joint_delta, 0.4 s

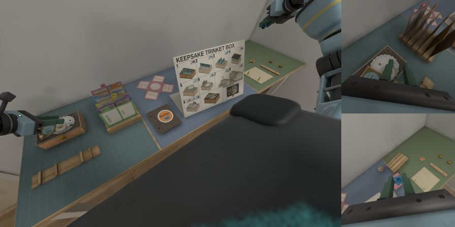R joints 95 80 -40 54 -113 70 0, 485 -830 326, 58 -37 -72, -53 -85 0, 23. L joints 93 40 -72 74 -82 53 -37, 659 184 119, 34 -60 -73, -87 -49 0, 27. Torso joints 435. Base. Head -34 53. Camera 160 -42 535, 50 -34 -80, -56 -83 0

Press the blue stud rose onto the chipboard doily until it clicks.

R472464479628418492686477 L500501500501500500501500 B500500500
